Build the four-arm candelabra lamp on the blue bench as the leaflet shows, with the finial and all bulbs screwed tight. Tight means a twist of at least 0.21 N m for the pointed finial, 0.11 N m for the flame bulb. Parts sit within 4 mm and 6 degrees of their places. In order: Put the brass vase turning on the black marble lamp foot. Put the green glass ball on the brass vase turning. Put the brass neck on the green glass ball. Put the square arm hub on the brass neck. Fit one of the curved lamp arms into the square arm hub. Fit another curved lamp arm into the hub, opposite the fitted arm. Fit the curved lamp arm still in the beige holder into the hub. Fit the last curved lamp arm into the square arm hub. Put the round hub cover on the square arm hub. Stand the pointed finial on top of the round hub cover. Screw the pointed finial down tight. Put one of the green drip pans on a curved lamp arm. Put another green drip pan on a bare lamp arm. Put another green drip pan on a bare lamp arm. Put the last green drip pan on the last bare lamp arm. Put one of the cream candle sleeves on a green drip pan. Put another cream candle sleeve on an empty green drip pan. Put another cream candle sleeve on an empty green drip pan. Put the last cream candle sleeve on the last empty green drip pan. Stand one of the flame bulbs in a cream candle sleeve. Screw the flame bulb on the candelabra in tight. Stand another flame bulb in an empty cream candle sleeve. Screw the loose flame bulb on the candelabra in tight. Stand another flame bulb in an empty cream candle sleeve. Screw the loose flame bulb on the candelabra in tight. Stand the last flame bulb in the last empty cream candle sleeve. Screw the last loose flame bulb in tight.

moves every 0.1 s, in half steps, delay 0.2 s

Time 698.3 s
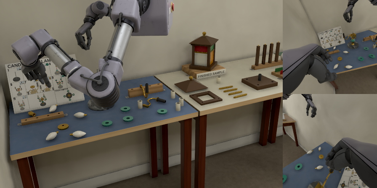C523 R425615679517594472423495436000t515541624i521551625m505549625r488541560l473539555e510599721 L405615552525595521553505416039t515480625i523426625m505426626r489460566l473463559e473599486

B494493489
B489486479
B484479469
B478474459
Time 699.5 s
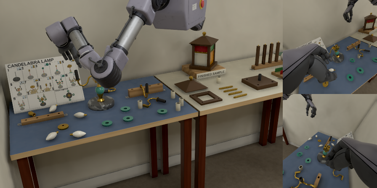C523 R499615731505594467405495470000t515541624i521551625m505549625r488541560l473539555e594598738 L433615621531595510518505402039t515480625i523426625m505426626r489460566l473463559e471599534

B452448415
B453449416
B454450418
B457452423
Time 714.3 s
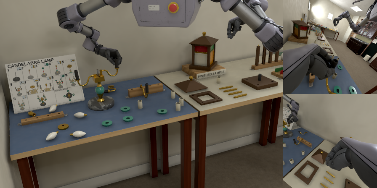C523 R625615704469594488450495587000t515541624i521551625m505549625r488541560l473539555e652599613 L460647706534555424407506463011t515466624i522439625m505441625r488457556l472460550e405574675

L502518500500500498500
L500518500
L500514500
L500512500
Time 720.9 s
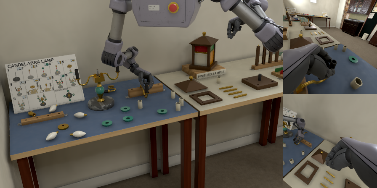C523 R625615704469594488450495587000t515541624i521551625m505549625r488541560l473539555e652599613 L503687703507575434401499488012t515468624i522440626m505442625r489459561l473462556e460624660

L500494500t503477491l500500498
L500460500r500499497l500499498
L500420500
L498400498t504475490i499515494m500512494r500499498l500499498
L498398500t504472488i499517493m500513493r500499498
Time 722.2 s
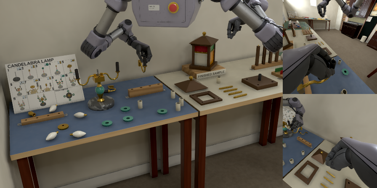C523 R625615703469594488450495587000t515541624i521551625m505549625r488541560l473539555e652599613 L502639703507575434401499488011t514467624i522440626m505442625r488457555l472460551e427606668

L498438502
L500476502
hold
L500500500500500498500
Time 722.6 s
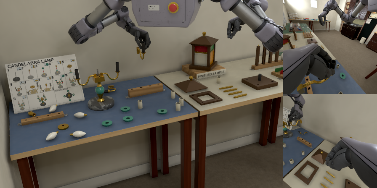C523 R625615704469594488450495587000t515541624i521551625m505549625r488541560l473539555e652599613 L501623704507575434401499488011t514467624i522440626m505442625r488457555l472460551e417593677

L500500500500500498500t507468486i498520492
hold
hold
B494503500
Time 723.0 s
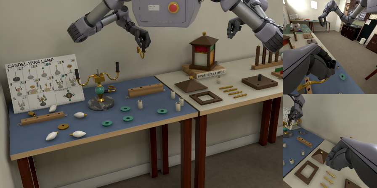C523 R625615704469594488450495587000t515541624i521551625m505549625r488541560l473539555e652599613 L501623704508574434401500488011t515467624i522440626m505442625r488457555l472460551e417593677

B485509500
B473517500
B463524500
B454529500
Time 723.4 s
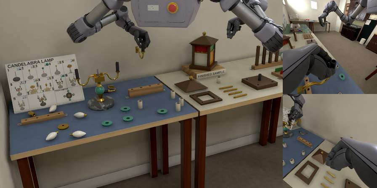C523 R622615701469594488450495587000t515541624i521551625m505549625r488541560l473539555e647599609 L498623701508574434401500488011t516467624i522440626m505442625r488457555l472460551e412593673

B448532500
B446534500
B445534500
B446534501
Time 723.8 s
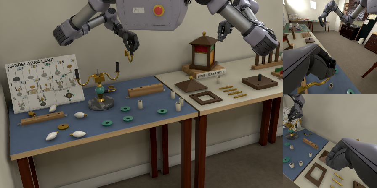C523 R604615686469594488450495587000t515541624i521551625m505549625r488541560l473539555e628599593 L480623686508574434401500488011t516467624i522440626m505443625r488457555l472460551e392593657

L500500500 B449531501
B456527500
B464522500
Lt504468486i498521491m500514493 B474517500
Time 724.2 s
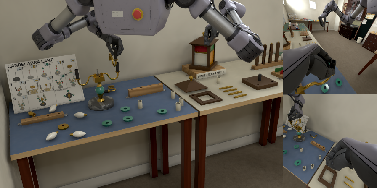C523 R583615669469594488450495587000t515541624i521551625m505549625r488541560l473539555e608599577 L459623670508574434401500487011t516467624i522440626m505443625r488457555l472460551e373593641

B485510500
hold
hold
hold
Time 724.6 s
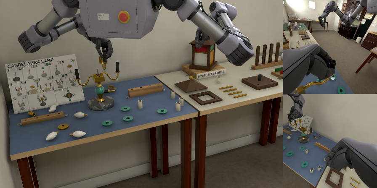C523 R574615662469594488450495587000t515541624i521551625m505549625r488541560l473539555e601599571 L450623662508574434401500487011t515467624i522440626m505442625r488457555l472460551e365593635

hold
hold
hold
L485532507498498498500
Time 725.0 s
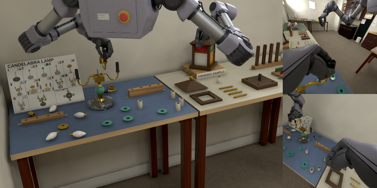C523 R574615662469594488450495587000t515541624i521551625m505549625r488541560l473539555e602599572 L451623663508574434401500487011t515467624i522440626m505442625r488457555l472460551e366593635

L469564514498498496500
L469580514496498496500
L477576512498498496500
L488550507
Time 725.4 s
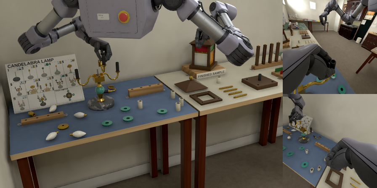C523 R574615662469594488450495587000t515541624i521551625m505549625r488541560l473539555e601599572 L446634665511573432401502486011t515467624i522440626m505442625r488457555l472460551e368597631

hold
hold
hold
hold
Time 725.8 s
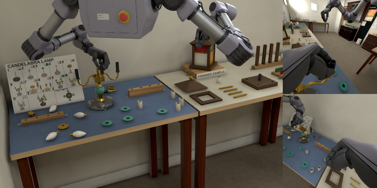C523 R574615662469594488450495587000t515541624i521551625m505549625r488541560l473539555e601599572 L445640666512572432401503486011t515467624i522440626m505442625r488457555l472460551e371600629

hold
L504514502508498499500
L508526503514498501500
L506522500512500501500
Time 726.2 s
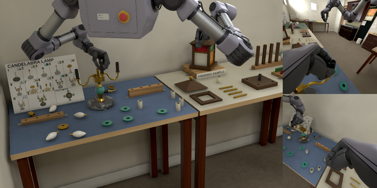C523 R574615662469594488450495587000t515541624i521551625m505549625r488541560l473539555e601599572 L445641666512574434401503485011t515467624i522440626m505442625r488457555l472460551e371601628

L502508500506500500500
hold
hold
L502500502
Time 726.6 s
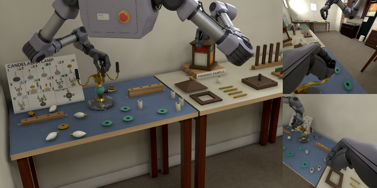C523 R574615662469594488450495587000t515541624i521551625m505549625r488541560l473539555e601599572 L445644666512577438401504485011t515467624i522440626m505442625r488457555l472460551e372602626

L502502502498500500500
Lt506469486i498522490m500513493
L500504500
L498506500
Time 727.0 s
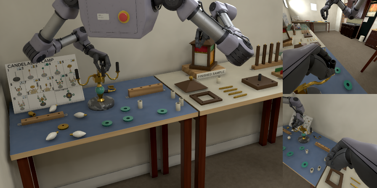C523 R574615662469594488450495587000t515541624i521551625m505549625r488541560l473539555e601599572 L446644666512577437401504485011t515467624i522440626m505442625r488457555l472460551e373603626

L500508500
L500508500
L500508500
L500508500
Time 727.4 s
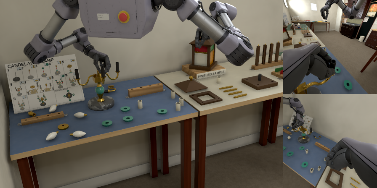C523 R574615662469594488450495587000t515541624i521551625m505549625r488541560l473539555e601599572 L446646666512577437401504485011t516468624i522440626m505443625r488457555l472460551e374604626

L500508500
hold
Lt504468486m500512495
hold
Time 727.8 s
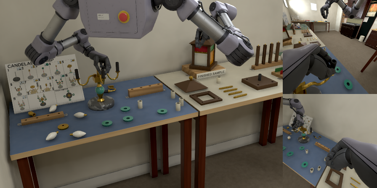C523 R574615662469594488450495587000t515541624i521551625m505549625r488541560l473539555e601599572 L446647666512577437401504485011t516468624i522440626m505443625r488457555l472460551e375605625

hold
L500490500
L500482500
L500474500
L500472500
L500480500
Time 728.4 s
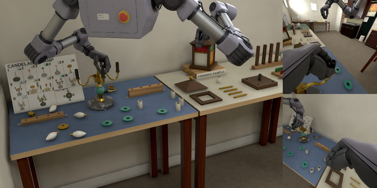C523 R574615662469594488450495587000t515541624i521551625m505549625r488541560l473539555e601599571 L446645666512577437401504485011t515467624i522440626m505443626r488457555l472460551e373603627

hold
hold
hold
hold
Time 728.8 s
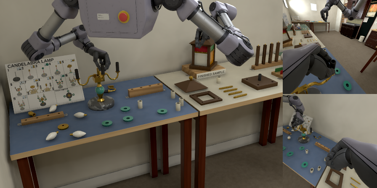C523 R574615662469594488450495587000t515541624i521551625m505549625r488541560l473539555e601599571 L446642666512577437401504485011t515467624i522440626m505443626r488457555l472460551e371601628

hold
L500510502502502500500
L500518502502504498500
L502514500502504498500
hold
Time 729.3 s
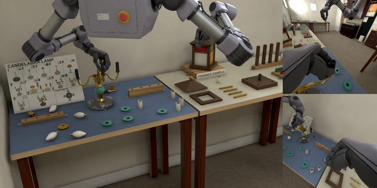C523 R574615662469594488450495587000t515541624i521551625m505549625r488541560l473539555e601599571 L446644667512577437401505486011t515467624i522440626m505443626r488457555l472460551e373603627

L500500500
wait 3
L500500498
L500502498
L498504500
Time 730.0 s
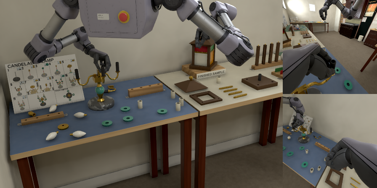C523 R574615662469594488450495587000t515541624i521551625m505549625r488541560l473539555e601599572 L446644666512577438401505487011t515467624i522440626m505443626r488457555l472460551e374604627

L500506500
L500506500
L500508500
L500508500
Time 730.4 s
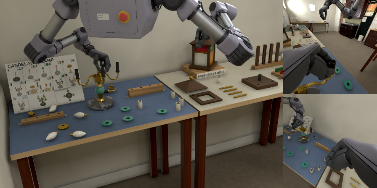C523 R574615662469594488450495587000t515541624i521551625m505549625r488541560l473539555e601599572 L446645666512577438401505487011t515467624i522440626m505443626r488457555l472460551e374604626

L500508500
L500506500t504469487
L500504500
hold
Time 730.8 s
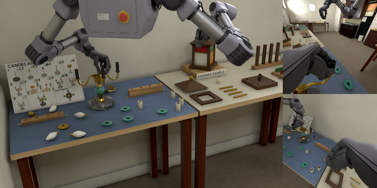C523 R574615662469594488450495587000t515541624i521551625m505549625r488541560l473539555e601599572 L446647666512577438401505487011t515467624i522440626m505443626r488457555l472460551e376606625

hold
hold
L500508500498502500500
L500516500
L502518500498500500500
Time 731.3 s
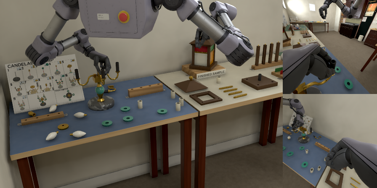C523 R574615662469594488450495587000t515541624i521551625m505549625r488541560l473539555e601599572 L446647666512577438401505487011t515468624i522441626m505443626r488457555l472460551e377606625

L500516500
L498514502
L500512502
hold
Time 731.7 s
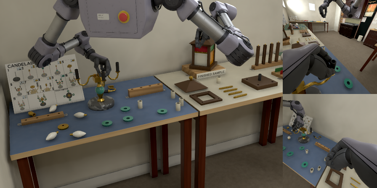C523 R574615662469594488450495587000t515541624i521551625m505549625r488541560l473539555e601599571 L446651666511577437401504488011t515468624i522441626m505443626r488457555l472460551e380609624

L500502500
hold
hold
Lt503476491i499517493m500509496
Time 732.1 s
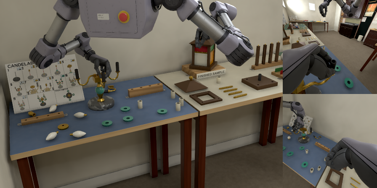C523 R574615662469594488450495587000t515541624i521551625m505549625r488541560l473539555e601599572 L446652666511577437401504488011t515468624i522440626m505443626r488457555l472460551e380610624

Lt501492498i500506498m500503499
Lt500501500i500499500m500499500
hold
Lt500501500m500499500
Li500500499m500499500
Lt500502500i500498500m500496500
Lt500506500i501493500m500491500r500501503l500501502
Lt500508500i501491500m500489500r500501505l500501504
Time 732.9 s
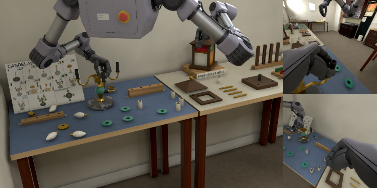C523 R574615662469594488450495587000t515541624i521551625m505549625r488541560l473539555e601599572 L446652666511577437401504488016t515470625i522438626m505441626r488457555l472460551e380610624

L500496502t500509500i501490500m500489500r500501506l500501505
L499476508502502500500m500492500r500501506l500501505
L493452517504506500500t500502500r500501505l500501504
L481442515508514495500r500501504l500501503
